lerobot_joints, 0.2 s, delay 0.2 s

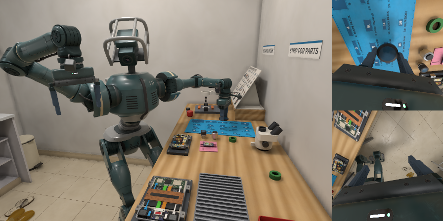R joints -2 126 28 106 -48 100 -150, 336 -343 332, 0 0 -100, 0 -100 0, 110. L joints 101 109 -98 122 -92 94 -147, 267 478 85, 0 1 -100, 33 -94 0, 56. Torso joints 264. Base. Camera 977 -461 484, -78 55 -29, 59 81 -5
{"right_j1.pos": -2.1, "right_j2.pos": 125.5, "right_j3.pos": 27.9, "right_j4.pos": 106.3, "right_j5.pos": -48.3, "right_j6.pos": 99.8, "right_j7.pos": -150.2, "right_grip.pos": 100, "left_j1.pos": 101.1, "left_j2.pos": 108.7, "left_j3.pos": -97.6, "left_j4.pos": 122.4, "left_j5.pos": -91.7, "left_j6.pos": 94.4, "left_j7.pos": -146.6, "left_grip.pos": 51, "t1.pos": 263.9, "forward.pos": 0.0, "left.pos": 0.0, "turn_left.pos": 0.0}

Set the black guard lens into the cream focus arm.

{"right_j1.pos": -2.1, "right_j2.pos": 125.5, "right_j3.pos": 27.9, "right_j4.pos": 106.3, "right_j5.pos": -48.3, "right_j6.pos": 99.8, "right_j7.pos": -150.2, "right_grip.pos": 100, "left_j1.pos": 101.3, "left_j2.pos": 108.4, "left_j3.pos": -95.9, "left_j4.pos": 122.2, "left_j5.pos": -90.7, "left_j6.pos": 96.2, "left_j7.pos": -146.5, "left_grip.pos": 43, "t1.pos": 263.9, "forward.pos": -0.1, "left.pos": 0.1, "turn_left.pos": 0.0}
